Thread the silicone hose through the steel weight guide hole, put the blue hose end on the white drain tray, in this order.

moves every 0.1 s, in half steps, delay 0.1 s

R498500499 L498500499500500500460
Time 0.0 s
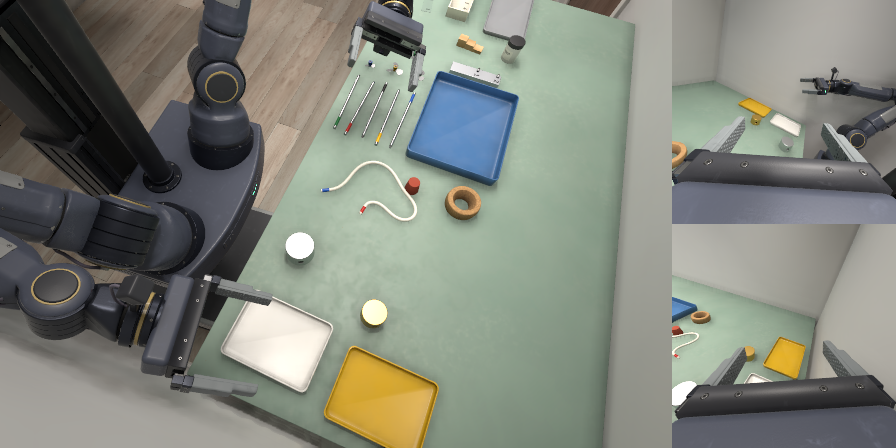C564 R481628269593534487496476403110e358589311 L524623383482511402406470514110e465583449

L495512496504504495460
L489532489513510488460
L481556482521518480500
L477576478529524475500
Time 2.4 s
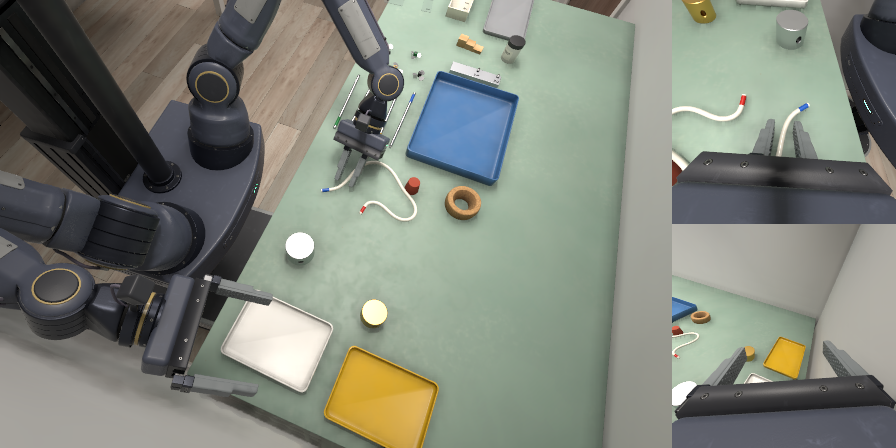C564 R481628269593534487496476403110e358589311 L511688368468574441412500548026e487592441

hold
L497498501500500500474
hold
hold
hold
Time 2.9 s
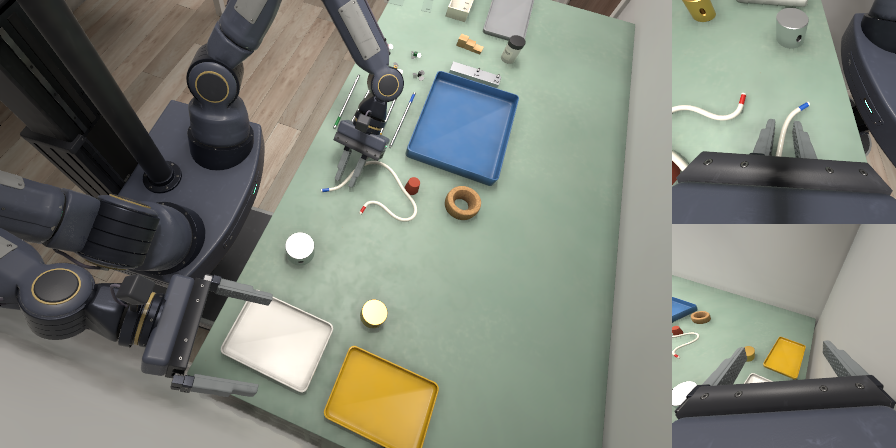C564 R481628269593534487496476403110e358589311 L511688368468574441412500547011e487592441

hold
hold
L500496500
L500484500e493496508
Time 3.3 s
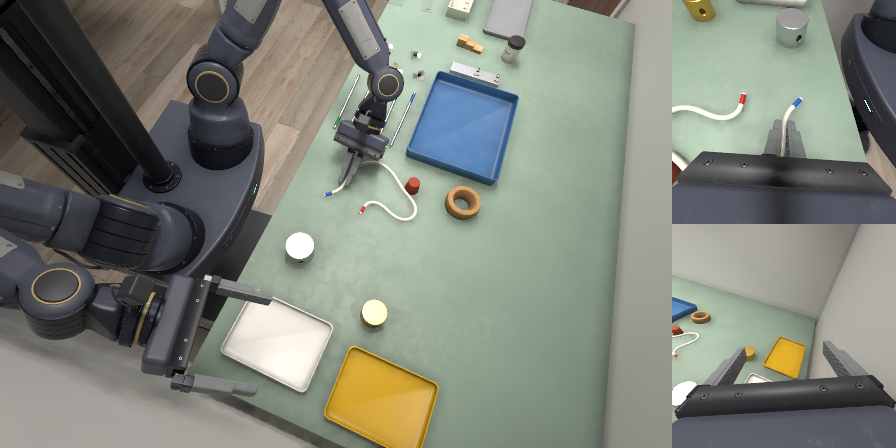C564 R481628269593534487496476403110e358589311 L511688368468574441412500548006e487592441

L498472499
L499468502
L498470499
L498480499
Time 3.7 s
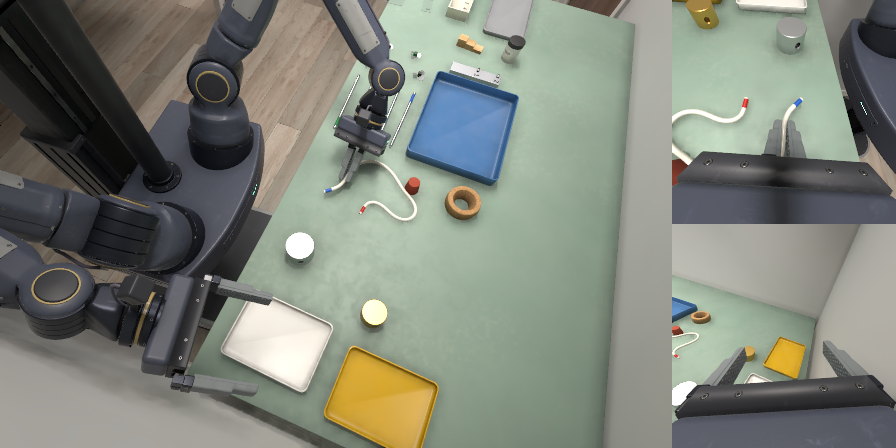C564 R481628269593534487496476403110e358589311 L511682368468574441412500547006e483590442

hold
hold
hold
hold
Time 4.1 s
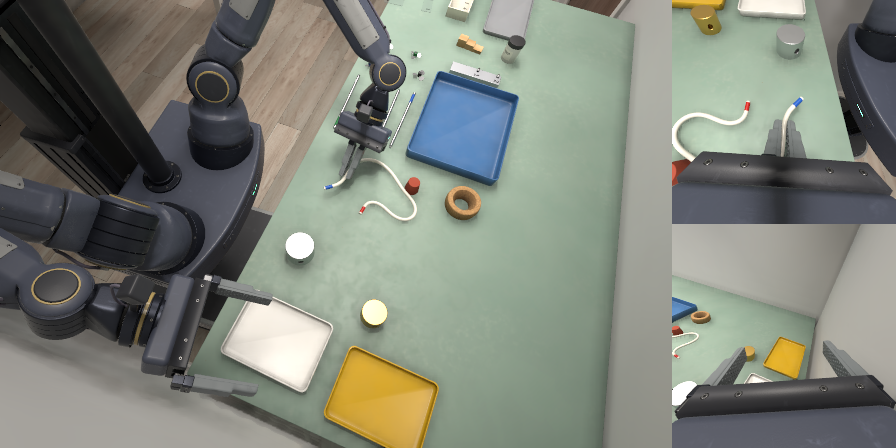C564 R481628269593534487496476403110e358589311 L511681368468574441412500548006e483589442

hold
hold
L497498503
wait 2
L500500500
L496500499500496500500
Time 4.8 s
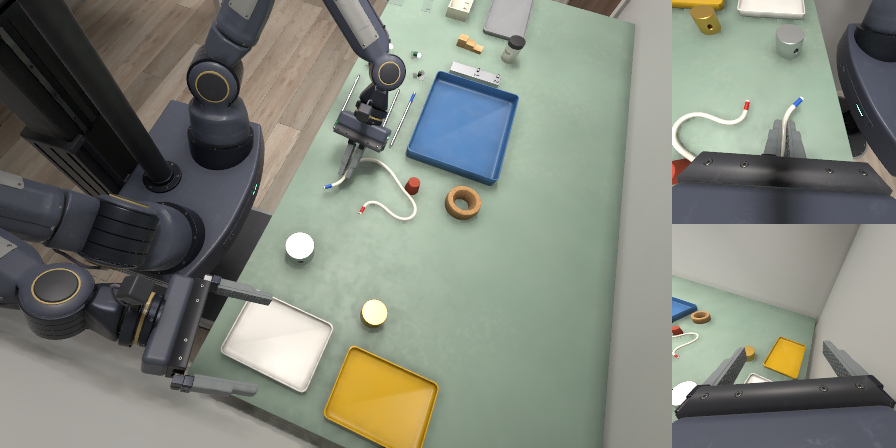C564 R481628269593534487496476403110e358589311 L511681368468574441412500548006e483589442

L486498492500482500500
L474496483501466498500
L464494477501454498500
L460494476500448500500
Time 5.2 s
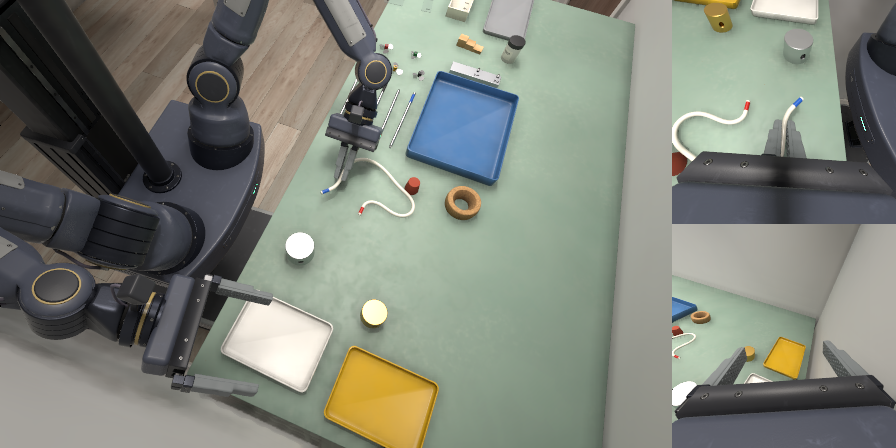C564 R481628269593534487496476403110e358589311 L506681365482575436404500527006e475585442

L458496475500444500500
L458498475500444500500
L460498476500446500500
L460500476500446500500
